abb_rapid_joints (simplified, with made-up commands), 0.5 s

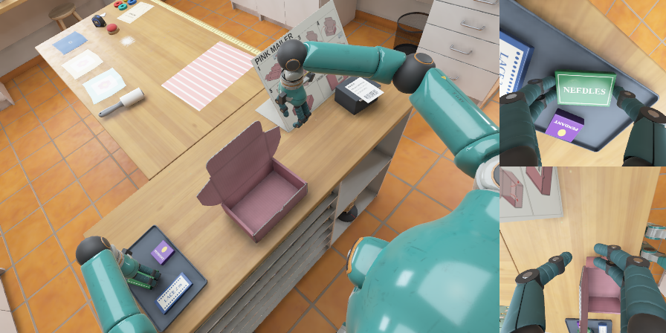R joints 95 54 -54 81 84 -103 -134, 574 -202 1025, 9 -1 -100, -100 -1 -9, 32, tips 0 -25 145, 12 25 147, -12 24 147. L joints 78 58 -51 48 78 -90 -144, 600 444 862, -2 1 -100, 85 53 -1, 83, tips 0 53 145, 12 -47 146, -12 -47 146. Torso joints 452. Base. Camera 126 224 1697, 51 -26 -82, -66 -73 -18
T_ROB_R: MoveAbsJ [95.1,54.0,-53.8,81.3,84.2,-103.4,-133.7], v10, fine, tool0;
T_ROB_R: g_MoveTo 31.8;
T_ROB_R: Set_thumb [0.0,-24.7,145.3];
T_ROB_R: Set_index [11.5,24.5,146.9];
T_ROB_R: Set_middle [-11.5,23.8,146.7];
T_ROB_L: MoveAbsJ [77.6,58.3,-51.3,48.0,78.1,-90.0,-143.6], v10, fine, tool0;
T_ROB_L: g_MoveTo 83.0;
T_ROB_L: Set_thumb [0.0,53.3,145.5];
T_ROB_L: Set_index [11.5,-47.1,146.4];
T_ROB_L: Set_middle [-11.5,-46.6,146.4];
Set_torso [452.0];
Set_base [0.0,0.0,0.0];

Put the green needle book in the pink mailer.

T_ROB_R: MoveAbsJ [95.1,54.1,-53.8,81.5,84.3,-103.4,-133.7], v10, fine, tool0;
T_ROB_R: g_MoveTo 32.1;
T_ROB_R: Set_thumb [0.0,-24.8,145.3];
T_ROB_R: Set_index [11.5,25.0,147.0];
T_ROB_R: Set_middle [-11.5,24.2,146.8];
T_ROB_L: MoveAbsJ [80.1,60.3,-51.6,50.0,79.2,-93.0,-142.4], v20, fine, tool0;
T_ROB_L: g_MoveTo 64.9;
T_ROB_L: Set_thumb [0.0,35.4,145.4];
T_ROB_L: Set_index [11.5,-33.4,146.4];
T_ROB_L: Set_middle [-11.5,-34.5,146.4];
